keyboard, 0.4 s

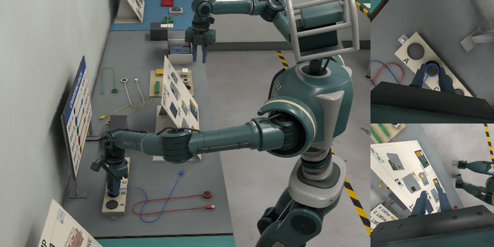R 59 757 1591, -1 100 -1, 96 1 -28, 28. L -252 1057 1166, -11 99 -8, -61 -1 79, 32. Base. Camera 1951, 0 56 83, 100 0 0

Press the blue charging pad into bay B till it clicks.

L> f9 x32
